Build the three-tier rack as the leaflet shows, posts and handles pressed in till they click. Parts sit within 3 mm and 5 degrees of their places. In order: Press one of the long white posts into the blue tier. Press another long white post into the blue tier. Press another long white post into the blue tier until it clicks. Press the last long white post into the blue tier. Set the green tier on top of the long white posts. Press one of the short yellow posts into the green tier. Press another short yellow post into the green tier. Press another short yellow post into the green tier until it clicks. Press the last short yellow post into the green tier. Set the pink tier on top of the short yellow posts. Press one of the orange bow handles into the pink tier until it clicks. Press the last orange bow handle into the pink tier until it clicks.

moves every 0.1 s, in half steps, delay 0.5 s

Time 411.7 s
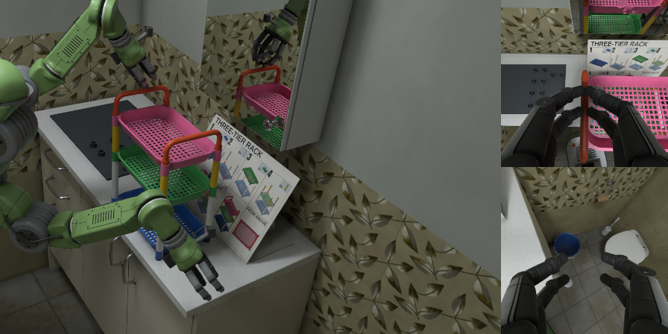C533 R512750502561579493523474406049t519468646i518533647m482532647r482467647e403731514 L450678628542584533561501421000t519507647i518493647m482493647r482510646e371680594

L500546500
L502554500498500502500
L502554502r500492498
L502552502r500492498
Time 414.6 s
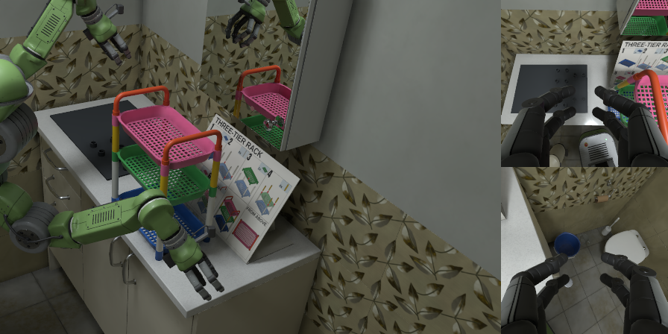C533 R512750502561579493523474406049t519468646i518533647m482532647r482467647e403731514 L424675659543584533561501421037t519527647i518474647m482475647r482525646e354680608

L496500501
hold
hold
hold
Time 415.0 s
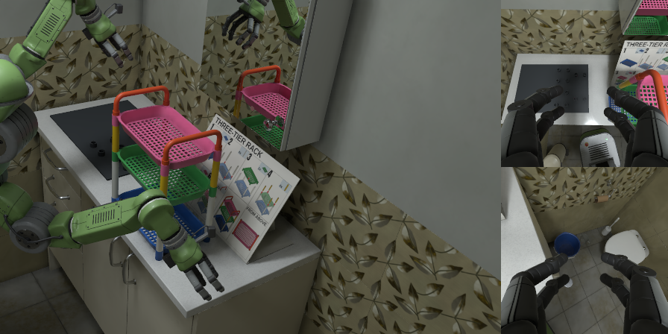C533 R512750502561579493523474406049t519468646i518533647m482532647r482467647e403731514 L423675659542584534561501421069t519543647i518458647m482458647r482542646e354680608

hold
hold
hold
L496500501
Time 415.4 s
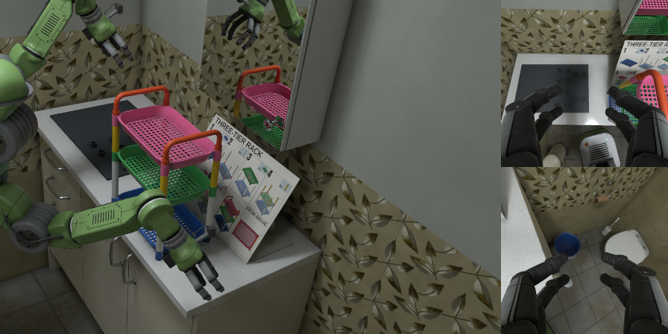C533 R512750502561579493523474406049t519468646i518533647m482532647r482467647e403731514 L423676659542584534561501421070t519543647i518457647m482457647r482542646e354680608

hold
hold
hold
hold
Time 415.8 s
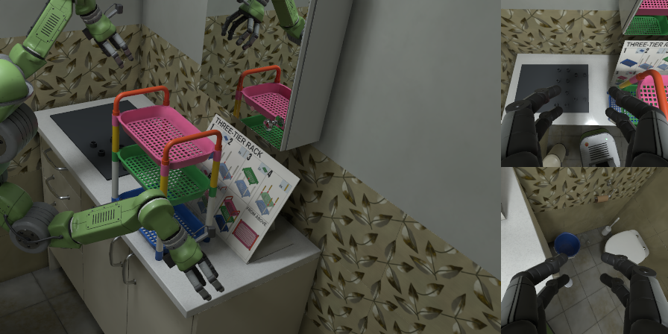C533 R512750502561579493523474406049t519468646i518533647m482532647r482467647e403731514 L423675659542584534561501421070t519543647i518457647m482457647r482542646e354680608

done
